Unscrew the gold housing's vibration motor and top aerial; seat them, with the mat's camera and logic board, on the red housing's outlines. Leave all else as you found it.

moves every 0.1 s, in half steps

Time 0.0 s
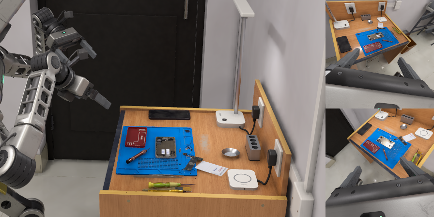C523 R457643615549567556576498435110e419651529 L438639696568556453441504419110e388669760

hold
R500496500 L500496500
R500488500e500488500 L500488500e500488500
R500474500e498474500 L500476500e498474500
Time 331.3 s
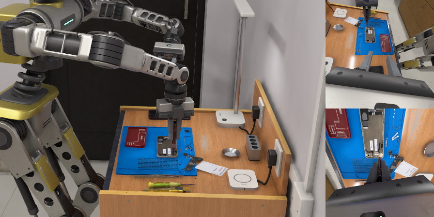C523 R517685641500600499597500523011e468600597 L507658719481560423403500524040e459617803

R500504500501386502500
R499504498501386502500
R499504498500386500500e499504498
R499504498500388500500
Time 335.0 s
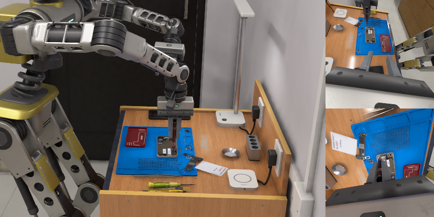C523 R516683641500600500400500497011e469592600 L507658719481560423403500524040e459617803

R500500500500566500500
hold
hold
hold
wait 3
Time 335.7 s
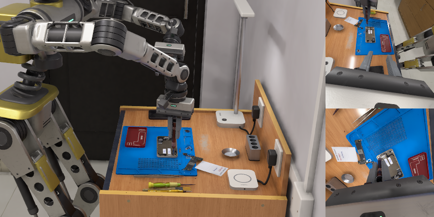C523 R517683641500600500403500526011e469592600 L507658719481560423403500524040e459617803

R500504500500502500500
R500508500
R500508500
R500504500
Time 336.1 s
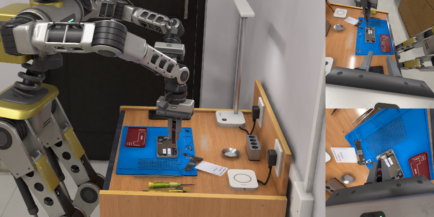C523 R517684641500600500404500526011e469592601 L507658719481560423403500524040e459617803

R500504500
hold
hold
R500504500500454500500
R500504500500408500500
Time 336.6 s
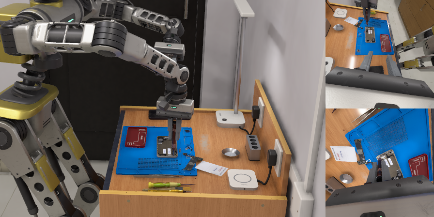C523 R517685641500600499401500514011e469593601 L507658719481560423403500524040e459617803

R500504500500388500500
R500504500500386500500
R500504500500386500500
R501504497503386501500
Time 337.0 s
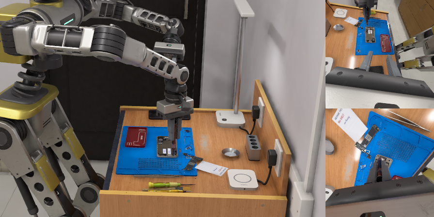C523 R516685641500600499422500437011e469596599 L507658719481560423403500524040e459617803

R501504497503386501500
R500504500500388500500
R498504501499386498500
R500504500500386500500
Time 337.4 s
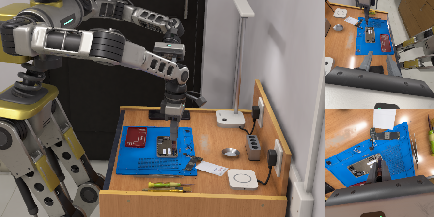C523 R516685641500600499494499400011e468598597 L507658719481560423403500524040e459617803

R500504500500386500500e499506498
R499504498502386499500
R499504498502386499500
R500504500500388500500
